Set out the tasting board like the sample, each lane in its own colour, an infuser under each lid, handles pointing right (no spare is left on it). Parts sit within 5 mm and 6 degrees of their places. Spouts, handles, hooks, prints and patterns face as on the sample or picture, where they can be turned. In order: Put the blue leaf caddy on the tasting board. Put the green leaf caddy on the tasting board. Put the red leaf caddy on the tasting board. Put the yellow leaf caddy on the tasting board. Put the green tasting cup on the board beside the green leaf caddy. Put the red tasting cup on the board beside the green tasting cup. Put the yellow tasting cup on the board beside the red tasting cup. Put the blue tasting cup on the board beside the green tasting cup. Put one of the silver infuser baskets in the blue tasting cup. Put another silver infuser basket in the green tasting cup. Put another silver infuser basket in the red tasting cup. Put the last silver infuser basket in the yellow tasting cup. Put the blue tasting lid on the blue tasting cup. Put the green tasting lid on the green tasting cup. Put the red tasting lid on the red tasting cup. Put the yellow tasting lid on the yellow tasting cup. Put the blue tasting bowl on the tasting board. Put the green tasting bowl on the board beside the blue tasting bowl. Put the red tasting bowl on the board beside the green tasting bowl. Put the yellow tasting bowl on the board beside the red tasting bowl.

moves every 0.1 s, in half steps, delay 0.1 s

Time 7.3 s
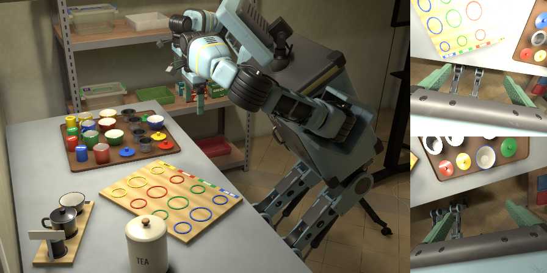C528 R474661690499600499465500594110e524622747 L490654592500600500465500594110e529612528

hold
B500499503
B501495513
B501489525
B502484538
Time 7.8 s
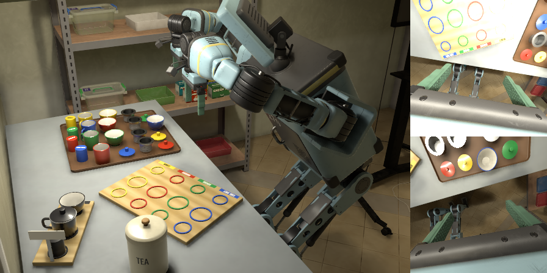C528 R470661686499600499460500592110e519622746 L490654589500600500460500592110e531612527

B503479549
B504475558
B504472566
B505470572
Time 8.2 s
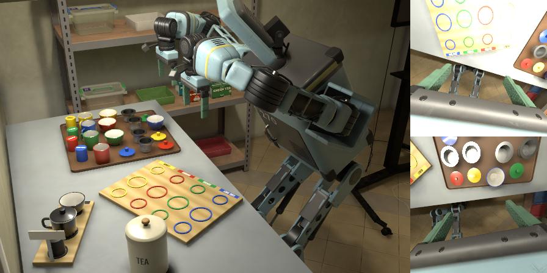C528 R456661674499600499446500584110e494622740 L491654582500600500446500584110e543612527

B506469575
B506468576
B505468576
B505470574
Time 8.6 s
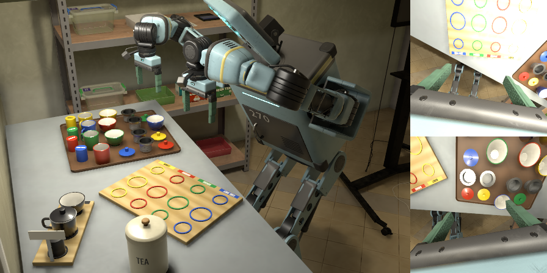C528 R440662654500600499429500570110e462622726 L495654572500600500429500570110e558612529

B505472569
B504475561
B503478552
B503482542
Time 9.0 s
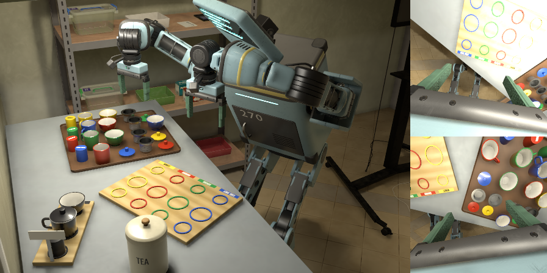C528 R431662634500600499417500555110e438622709 L500654564500600500417500555110e570613534

B502487531
B501492518
hold
hold
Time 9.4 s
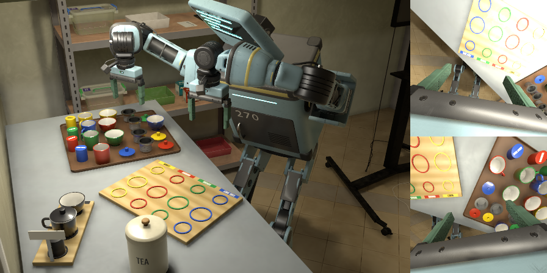C528 R428662627500600499413500550110e431622703 L502654561500600500413500550110e574613536

hold
hold
hold
hold
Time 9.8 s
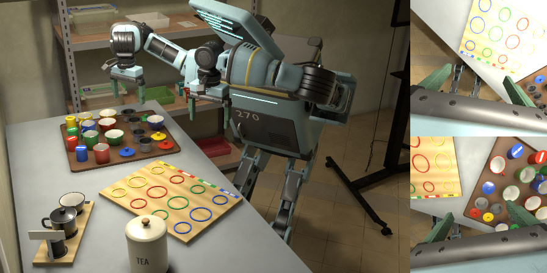C528 R429662627500600499413500550110e431622703 L502654561500600500413500550110e574612536

hold
R492514499 L518500494
R482532500500498500500 L537500486
R468556499500486500500 L564500475
R456574498500472500500 L583500467
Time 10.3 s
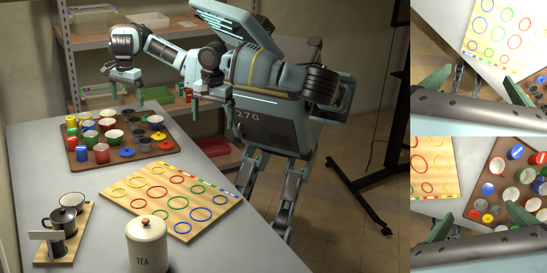C528 R426666627500600499413500548110e429628703 L508654559500600500414500550110e581613532

R445580497500460500500e488548499 L595500464e593506468
R439578498500450500460e492532499 L597500464e598508474
R434574499500438500460e493522495 L599498464e598510480
R427570497500430500460e491518489 L597500462e599514486
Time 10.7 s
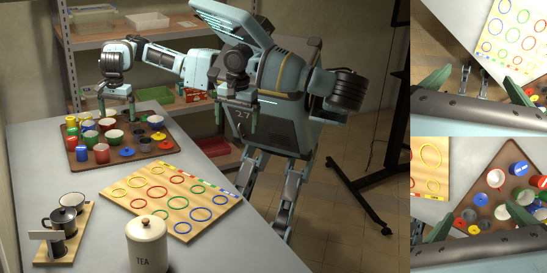C528 R414683627501600499402501518095e426638702 L528654552499600500414499550110e602615526

R423562498500426502470e490510483 L597500462
R423552496500422502500e489492475 L595500464
R421542496500420502500e491472469 L589500467
R417534494498422500500 L576500472
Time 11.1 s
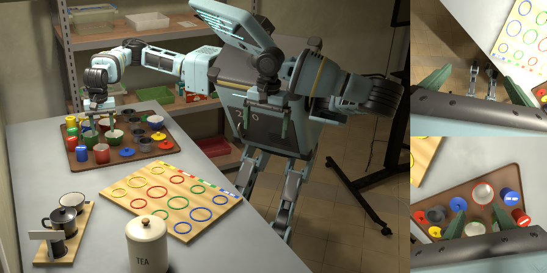C528 R397696626501600500407501463057e424636697 L549654544499600500413499550110e623619525

R419530494498432500500 L554500480
R427524493500446502500 L531500487
R445514494500466502500 L514500495
R467508495 L504500498
